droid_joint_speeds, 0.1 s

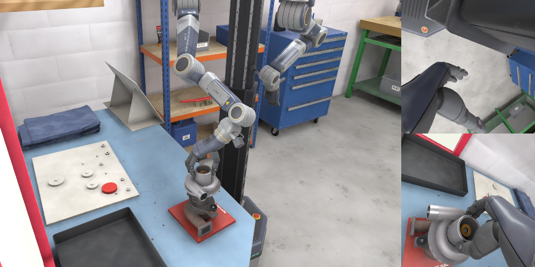R joints -27 54 -52 31 7 -95 121, 531 22 207, 1 -2 -100, 41 -91 2, 47, tips 15 15 124, 24 77 125, 6 78 126, -10 43 56, -22 42 51. L joints -17 -63 -17 120 0 -103 0, -147 186 268, -91 39 -14, -2 29 96, 96, tips 15 12 123, 21 -106 124, 4 -106 125, -13 -107 122, -28 -104 102. Torso joints 794. Base. Camera 1377 268 869, -83 -25 -50, -31 95 3

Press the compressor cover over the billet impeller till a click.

[-0.08, 0.01, 0.02, -0.18, 0.01, 0.13, 0.03, 0.66, 0.000, 0.000, 0.000, 0.000, 0.000, 0.000, 0.000, 0.000, 0.000, 0.000, 0.000, 0.000, 0.000, 0.000, 0.000, 0.00, 0.01, 0.01, 0.00, 0.01, -0.02, -0.01, 0.00, 0.000, 0.000, 0.000, 0.000, 0.000, 0.000, 0.000, 0.000, 0.000, 0.000, 0.000, 0.000, 0.000, 0.000, 0.000, -0.001, 0.000, 0.000, 0.00]
